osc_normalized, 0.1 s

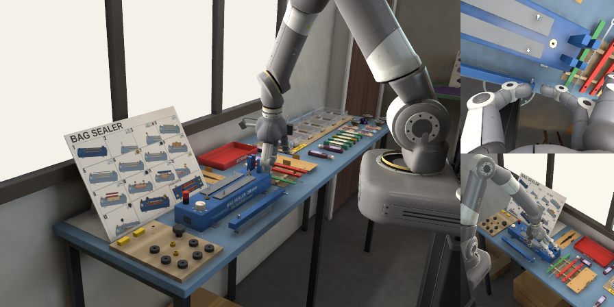R 434 -226 94, 0 -10 -100, -1 -99 10, 14, tips 0 -22 157, 30 124 158, 0 15 159, -30 120 161. Base. Camera 196 1032 595, 27 -90 -34, -96 -29 3

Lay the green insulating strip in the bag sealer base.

[-0.033, -0.057, 0.000, -0.004, 0.002, -0.044, 0.81, 0.000, 0.010, 0.001, 0.000, 0.006, -0.001, 0.000, 0.014, 0.004, 0.000, 0.000, 0.000, 0.000, 0.000, 0.000]
